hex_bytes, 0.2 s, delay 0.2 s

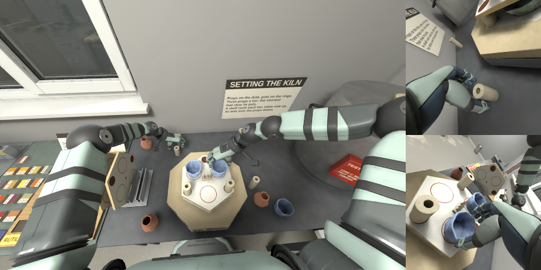R 70 512 282, 0 100 0, -100 0 -6, 65, tips 13 -1 104, 17 78 105, 3 77 105, -10 72 102. L -149 629 453, 0 100 0, -95 0 -32, 52, tips 13 -4 105, 17 -69 106, 3 -69 105, -10 -70 102. Base. Head -4 49. Camera 698, 0 75 66, 100 0 0

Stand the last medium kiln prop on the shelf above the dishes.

90963E78282E8677160008037CD7E380183B7D97FF84D7E87FF86B7E9800802814800800800AFA7FA7BD7FD80081C801800818801800809801800800800800800
